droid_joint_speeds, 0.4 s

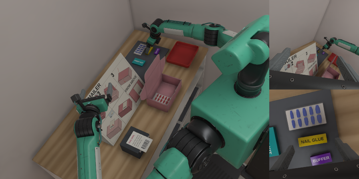R joints 68 21 -71 35 71 -60 -5, 849 -291 50, 30 9 -95, 29 -96 0, 97. L joints -4 75 18 132 -85 33 3, 519 299 445, 71 -67 -21, -64 -75 18, 110. Torso joints 687. Base. Camera -123 524 1232, 52 -33 -79, -67 -73 -14

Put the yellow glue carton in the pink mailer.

[0.01, -0.12, 0.02, -0.24, 0.02, 0.05, -0.12, 0.12, 0.00, 0.00, 0.00, 0.00, 0.01, 0.00, -0.01, 0.00, 0.000, 0.000, 0.000, 0.000]
